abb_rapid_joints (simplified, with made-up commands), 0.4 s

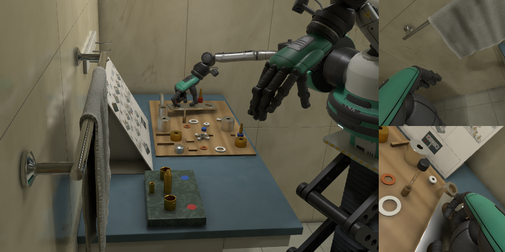R joints 120 118 -116 77 109 -51 -46, 293 -705 37, 0 0 -100, 100 -6 0, 26, tips 17 18 109, 17 74 108, 6 45 63, -10 42 57, -22 41 51. L joints 100 40 -46 93 62 -108 37, 561 205 402, 0 0 -100, -100 0 0, 96, tips 15 12 123, 21 -106 124, 4 -106 125, -13 -107 122, -28 -104 102. Torso joints 212. Base. Camera 1053 780 669, -43 -81 -39, -89 45 5
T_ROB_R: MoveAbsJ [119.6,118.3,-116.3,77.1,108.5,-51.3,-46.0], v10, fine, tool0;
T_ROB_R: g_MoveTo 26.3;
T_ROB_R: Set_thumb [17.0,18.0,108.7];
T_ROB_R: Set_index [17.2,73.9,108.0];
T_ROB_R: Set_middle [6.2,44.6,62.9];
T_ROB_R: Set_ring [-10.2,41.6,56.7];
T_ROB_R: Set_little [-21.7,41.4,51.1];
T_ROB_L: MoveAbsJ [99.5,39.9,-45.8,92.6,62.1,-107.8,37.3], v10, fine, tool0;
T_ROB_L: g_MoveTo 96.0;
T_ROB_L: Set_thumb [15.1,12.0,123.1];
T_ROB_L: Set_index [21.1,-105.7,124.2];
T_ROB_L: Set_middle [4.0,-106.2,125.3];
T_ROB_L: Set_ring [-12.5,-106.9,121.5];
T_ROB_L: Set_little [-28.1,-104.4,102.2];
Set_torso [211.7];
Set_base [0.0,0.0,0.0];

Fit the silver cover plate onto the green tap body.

T_ROB_R: MoveAbsJ [115.3,119.4,-101.2,82.7,103.5,-61.4,-37.8], v200, fine, tool0;
T_ROB_R: g_MoveTo 11.4;
T_ROB_R: Set_thumb [17.8,38.9,100.2];
T_ROB_R: Set_index [19.7,53.8,99.3];
T_ROB_R: Set_middle [6.2,44.6,62.8];
T_ROB_R: Set_ring [-10.4,41.6,56.8];
T_ROB_R: Set_little [-21.5,42.0,50.4];
T_ROB_L: MoveAbsJ [99.6,40.0,-45.8,92.6,62.2,-107.8,37.3], v10, fine, tool0;
Set_base [0.0,0.3,0.0];
